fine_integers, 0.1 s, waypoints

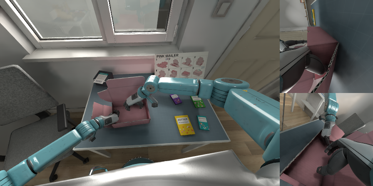R 442 -25 94, 3 -7 -100, 7 100 -7, 57, tips 15 11 124, 21 83 125, 4 83 125. L 459 116 26, 76 0 -65, -1 100 0, 0, tips 13 -39 124, 21 -51 125, 2 -51 125. Base. Camera 135 -11 654, 60 -9 -80, -15 -99 0
44177,-2487,9415,1068,31040,-1049,5683,1524,1093,12421,2142,8260,12486,385,8292,12504,45875,11583,2604,-86,22754,26,0,1305,-3928,12409,2099,-5054,12528,151,-5104,12466,0,0,0

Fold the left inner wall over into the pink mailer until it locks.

44228,-1941,2849,987,30804,-1218,5620,1536,1154,12417,2138,8280,12487,390,8217,12499,45948,11724,2361,-103,22626,29,64,1762,-7443,10612,1861,-2723,11261,481,-3918,11772,4,-26,-8
